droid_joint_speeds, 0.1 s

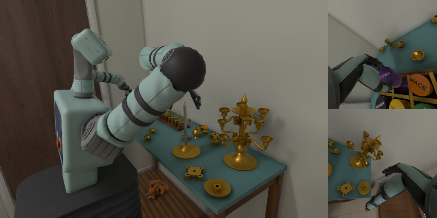R joints -35 139 87 129 145 -125 155, 359 -194 335, 0 -1 -100, 82 -57 1, 81, tips 13 -10 103, 18 89 104, 3 90 105. L joints 74 103 -88 71 104 -43 39, 486 694 138, 0 5 -100, -82 -58 -2, 42, tips 12 -11 105, 18 -66 105, 3 -66 105. Torso joints 205. Base. Camera -59 -768 580, 47 82 -33, 85 -52 -6

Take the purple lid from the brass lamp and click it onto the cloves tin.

[0.01, -0.01, 0.00, 0.01, 0.01, 0.00, 0.00, 0.00, 0.000, 0.000, 0.000, 0.000, 0.000, 0.000, 0.000, 0.000, 0.000, -0.14, -0.11, -0.06, -0.07, -0.14, 0.20, 0.10, 0.66, 0.000, 0.000, 0.000, 0.000, 0.000, 0.000, 0.000, 0.000, 0.000, 0.000, 0.000, 0.000, 0.00]
